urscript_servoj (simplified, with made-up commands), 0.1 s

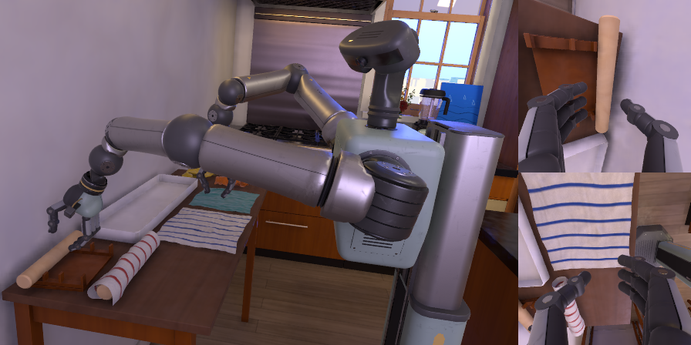R joints 134 46 -125 117 -75 26 -25, 471 -256 172, -1 1 -100, -100 -1 1, 40, tips 0 -30 145, 23 28 147, 0 28 146, -23 28 146. L joints 101 -3 -115 45 -63 3 -32, 786 35 101, 46 5 -88, 88 9 47, 50, tips 0 33 144, 23 -34 146, 0 -35 146, -23 -33 146. Torso joints 684. Base. Camera 210 829 545, 12 -96 -27, -99 -14 8
right: servoj([2.3424, 0.7943, -2.1866, 2.0416, -1.3068, 0.4538, -0.4334])
right: rq_move(175)
right: set_thumb([0.000, -0.030, 0.145])
right: set_index([0.023, 0.028, 0.147])
right: set_middle([0.000, 0.028, 0.146])
right: set_ring([-0.023, 0.028, 0.146])
left: servoj([1.7610, -0.0538, -2.0124, 0.7826, -1.1022, 0.0437, -0.5597])
left: rq_move(154)
left: set_thumb([0.000, 0.033, 0.144])
left: set_index([0.023, -0.034, 0.146])
left: set_middle([0.000, -0.035, 0.146])
left: set_ring([-0.023, -0.033, 0.146])
set_torso([0.684])
set_base([0.000, 0.000, 0.0000])

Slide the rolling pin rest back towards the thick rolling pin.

right: set_thumb([0.000, -0.029, 0.145])
left: servoj([1.7204, -0.0936, -2.0389, 0.6904, -1.0750, 0.0613, -0.5882])
left: rq_move(147)
left: set_thumb([0.000, 0.036, 0.145])
left: set_index([0.023, -0.035, 0.147])
left: set_ring([-0.023, -0.035, 0.147])
set_base([0.000, 0.000, 0.0001])
